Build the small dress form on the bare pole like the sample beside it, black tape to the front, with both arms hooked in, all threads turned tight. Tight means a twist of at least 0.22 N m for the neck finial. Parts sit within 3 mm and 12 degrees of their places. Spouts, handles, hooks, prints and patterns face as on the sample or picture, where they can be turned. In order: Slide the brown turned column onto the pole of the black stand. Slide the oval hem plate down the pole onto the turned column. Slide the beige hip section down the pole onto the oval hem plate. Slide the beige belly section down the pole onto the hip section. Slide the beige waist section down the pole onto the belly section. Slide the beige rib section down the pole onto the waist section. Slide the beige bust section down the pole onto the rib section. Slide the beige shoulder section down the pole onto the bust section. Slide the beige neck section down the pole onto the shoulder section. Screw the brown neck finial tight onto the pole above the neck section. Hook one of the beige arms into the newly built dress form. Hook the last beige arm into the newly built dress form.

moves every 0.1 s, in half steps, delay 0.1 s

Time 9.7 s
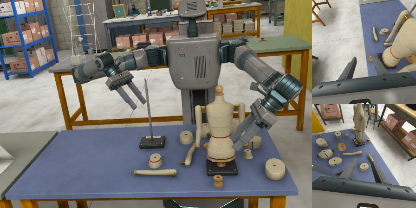C521 R470623569555572457439499421059e387604663 L557643489437577510514498599059e622614561

R406416592502520502500 L461622558496514494500
R406418594502522502500 L466604546
R406418592502522502500 L473584531500502500500
R406416592502522502500 L479564521
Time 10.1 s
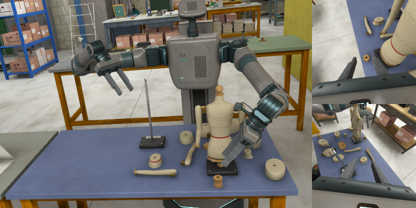C521 R455610584549573452430500428059e383597683 L550663498443581515525500597059e621629565

R408416592502520502500 L486542511
R410420590502518502500 L494524506
R418424584502514502500
R429434573502510500500
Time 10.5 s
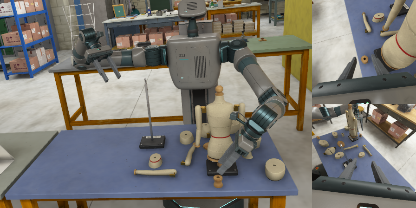C521 R440598598542574447422499437059e382592700 L547672501443581515526500597059e620634567

R443446561502506500500
R458460546
R471472531
R487484519
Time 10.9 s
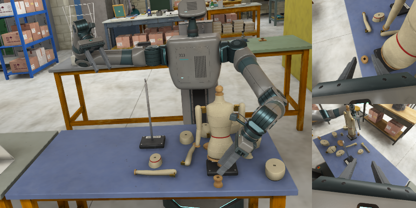C521 R429589608540574446419500441059e383591709 L547673501443581515526500597059e620634567

hold
R500496504
hold
hold
hold
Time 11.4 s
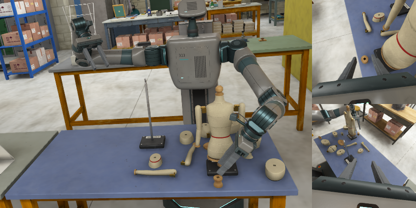C521 R427587610540574446419500441059e384591710 L547673501443581515526500597059e620634567

hold
R504498502
R506498500 L502496504
hold
R506498500 L504496504
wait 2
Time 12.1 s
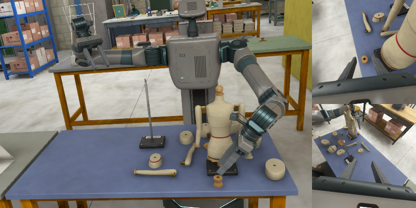C521 R427587610540574446419500441059e383591710 L547672501443581515525500597059e621634567

hold
L498514502
L492530504
L488548507
L486558507
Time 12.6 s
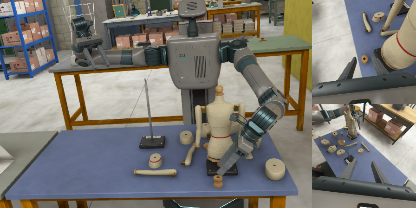C521 R428587610540574446419500441059e383591710 L547674501443581515526500597059e621635567

L486562507
L486560505500498500500
L490550504
L492538504
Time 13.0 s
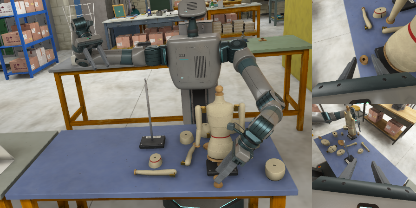C521 R427587610540574446419500441059e383591710 L544683502443581515525500597059e619639568

L496522504
hold
hold
L502500502500500500464
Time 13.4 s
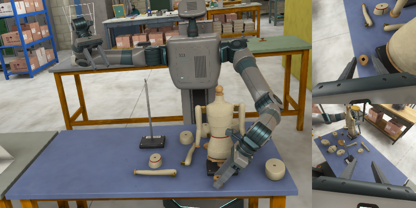C521 R428587610540574446419500441059e383591710 L543688502443581515525500597059e618641569

L502498502
hold
hold
hold
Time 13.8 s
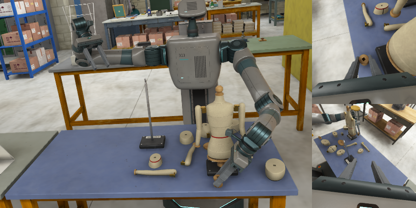C521 R428587610540574446419500441059e383591710 L543689502443581515525500597034e618641569

hold
L502476502
L502450500
L508410498e503468486
L516380495
L536366488
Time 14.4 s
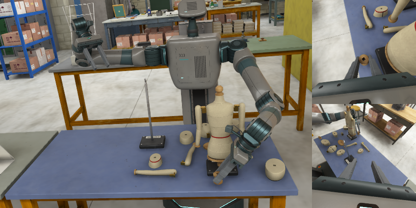C521 R428587610540574446419500441059e383591710 L543683502443581515525500597034e618639568

L555366480
L569384475
L569400475
L549402484
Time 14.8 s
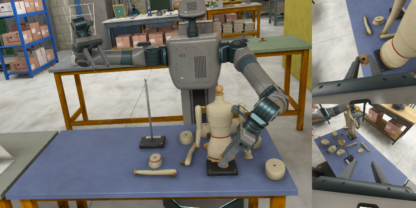C521 R427587610540574446419500441059e383591709 L550662499443581515525500597034e622629565

L522390495
L485372513
R502498504 L455358526
L432352535500494500500e473430485
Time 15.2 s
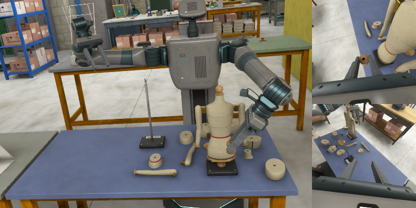C521 R428587610540574446419500441059e383591709 L555646497443581515525500597034e623619562

L418350540500486498500
L414352542500476498500
L410352542500468500500
L408354542500462500500
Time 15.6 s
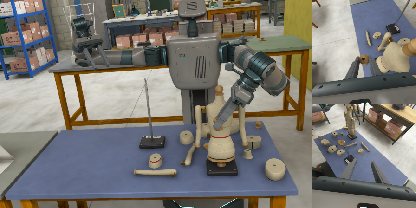C521 R428587610540574446419500441059e383591710 L543623502444582511519500598034e619608560

L408354542500458500500
L406358546500456500500
L404364554500456500500
L403376570500456500500e456418504
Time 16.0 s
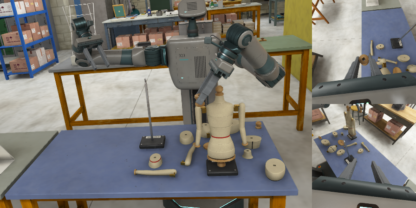C521 R428587610540574446419500441059e383591710 L528601509443582499497500600034e612597559

L404394588498456500500
L405420610498458500500
L410446628500458502500e458452506
L416478640500458502500e462462506
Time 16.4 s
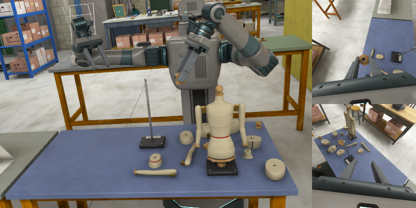C521 R428587610540574446419500441059e383591709 L512583521446583484473501596034e605585559

L425504648500456502500e458470506
L433522653500456502500e462458510
L439536655500458502500e452454512
L441540657500458502500e445430520
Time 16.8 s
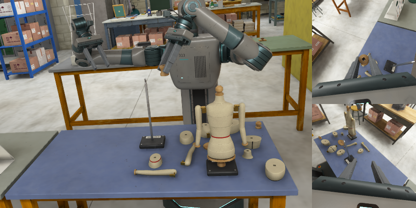C521 R428587610540574446420500441059e383591709 L499582543451582471451502587034e599579560

L443542657502458502500e429422527
L443540657502458502500e416404540
L445540653500458502500e408396550
L448536642500464502500e403400558
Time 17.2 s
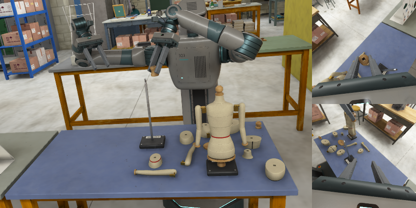C521 R428587610540574446419500441059e383591709 L489588567458581460433501574034e589567564

L454532630500472502500e401424559
L463526612500480502500
L470520591
L477514569e445478532
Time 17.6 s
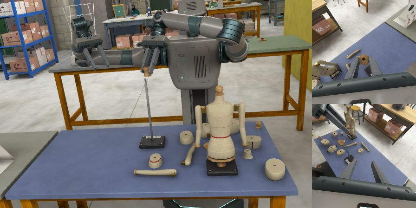C521 R427587610540574446419500441059e383591709 L481593589465581453421501561034e574553573

L484510551e465478526
L491504532e481482517
hold
hold
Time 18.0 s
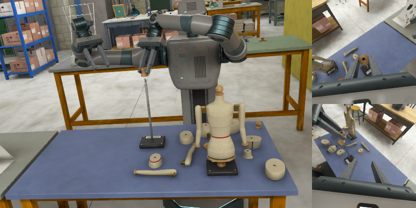C521 R428587610540574446419500441059e383591709 L478596598466581452419501559034e567549578

hold
hold
L502502502
L502506502
L502510502
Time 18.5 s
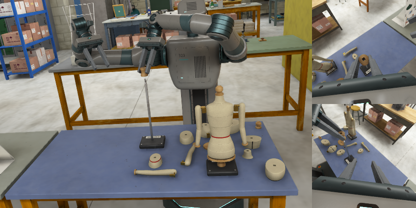C521 R428587610540574446419500441059e383591709 L477596599465581452419501559034e567548578

L504512500502500502500
L504512500
L504514500
L502514502500500500500
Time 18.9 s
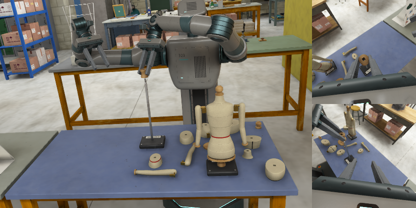C521 R428587610540574446419500441059e383591709 L477598598465581453419500559034e567550577

hold
L502506504
hold
hold
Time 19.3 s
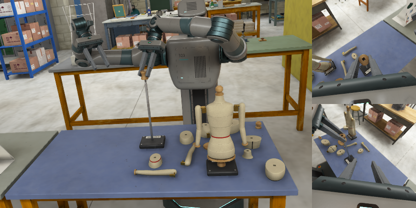C521 R428587610540574446419500441059e383591709 L477600598465581453419500559034e567551577

hold
L502508502
L502520502
L502534502
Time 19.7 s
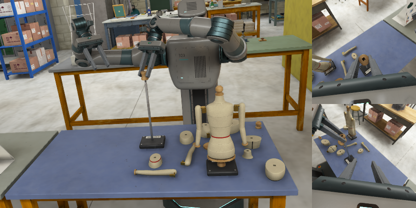C521 R428587610540574446419500441059e383591709 L477601598465581453419500559034e567551577

L504544500
L504562500
L504580502
L502606502
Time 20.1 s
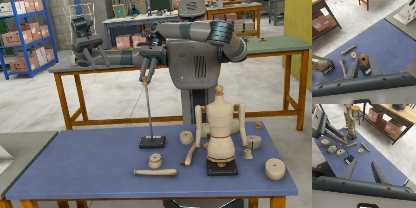C521 R428587610540574446419500441059e383591709 L478608598465581453419500559034e566555576

L502626502
L502640502
L502648504e475588485
L502650504
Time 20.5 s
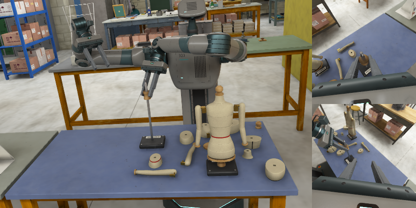C521 R428587610540574446419500441059e383591709 L478628598465581453419500559034e563566572

L502650504
L502650502
L502648502e478600497
L502646502e480598501
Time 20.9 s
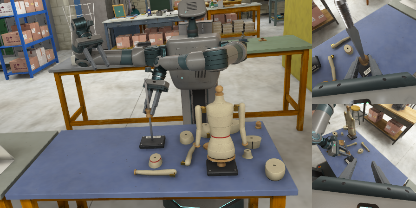C521 R428587610540574446419500441059e383591709 L478652598465581453419500559034e559581571

L502638504e482594503
Re500504500 L502622504e488586505
L502604502e492574504
L502578502e492556506
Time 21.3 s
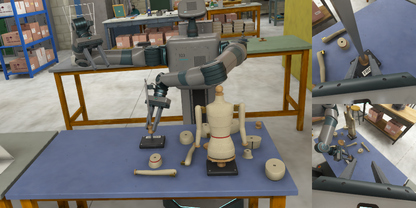C521 R428587610540574446419500441059e383591709 L477674598465581452419500559034e557596570

L502556502
L502532502
hold
hold
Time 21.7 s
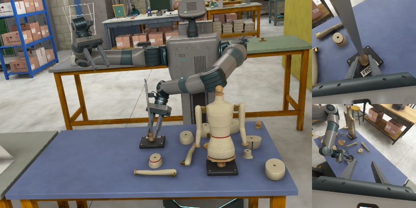C521 R428587610540574446419500441059e383591709 L477683598465581453419500559034e556603571

hold
hold
L502498502500500500521
hold
hold
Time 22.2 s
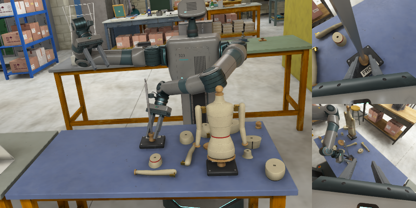C521 R428587610540574446419500441059e383591709 L477683598465581453419500559052e556604571

hold
L506488508
L515472519
L531446531
